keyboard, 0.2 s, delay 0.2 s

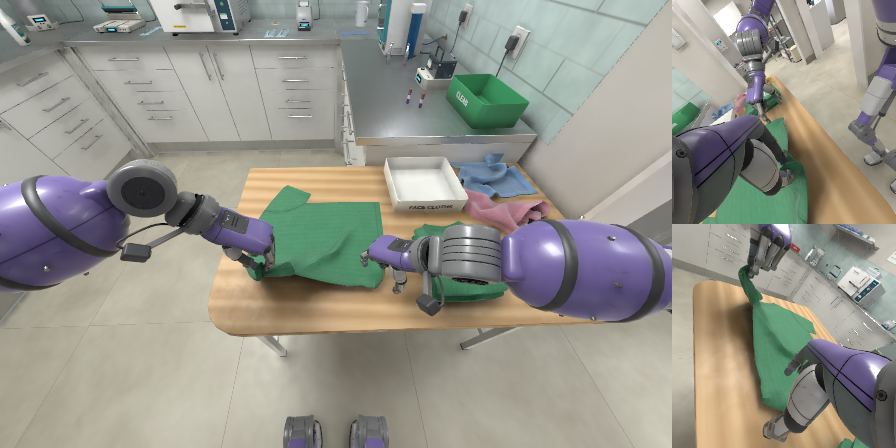R 98 458 218, 0 100 0, -70 0 71, 49, tips 15 3 125, 15 90 125, 6 44 74, -10 41 66. L -148 399 210, 0 100 -2, -100 0 -4, 0, tips 16 -38 123, 17 -54 124, 7 -45 63, -10 -43 56. Base. Head 0 52. Camera 1319, 0 78 62, 100 0 0

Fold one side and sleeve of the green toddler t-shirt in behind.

R> a1 r2 s2 e4 x7 thumb 0 1 0 index 0 -1 0 L> a1 r4 w2
